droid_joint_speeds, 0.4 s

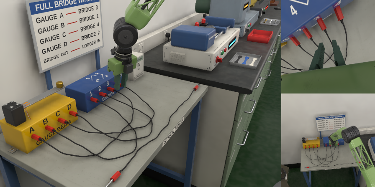R joints 4 52 93 -13 28 49, 967 -85 74, 13 -12 -98, -67 -74 0, 25. Torso joints 685. Base. Camera 831 842 542, 5 -88 -47, -100 -5 0

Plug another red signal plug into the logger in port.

[0.11, -0.18, 0.54, -0.36, -0.19, 1.24, 0.76, 0.000, 0.000, 0.000, 0.000]
